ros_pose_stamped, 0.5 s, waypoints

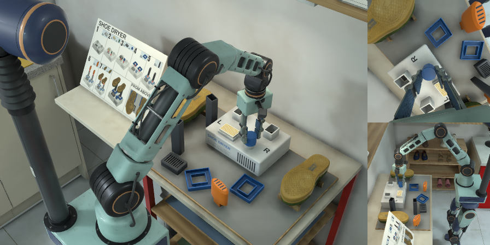R 565 -7 143, 1 1 -100, -94 34 -1, 40. Base. Camera -342 -641 1187, 51 54 -67, 71 -71 -3
pose: {position: {x: 0.5648, y: -0.0071, z: 0.1428}, orientation: {x: -0.573, y: 0.820, z: 0.000, w: 0.007}}
gripper: {position: 0.0396}
base: {forward: 0.0000, left: 0.0000, turn_left: 0.000}

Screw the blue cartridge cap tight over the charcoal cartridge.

pose: {position: {x: 0.5661, y: -0.0074, z: 0.1383}, orientation: {x: -0.027, y: 1.000, z: 0.005, w: 0.004}}
gripper: {position: 0.0308}
base: {forward: -0.0002, left: -0.0001, turn_left: 0.000}
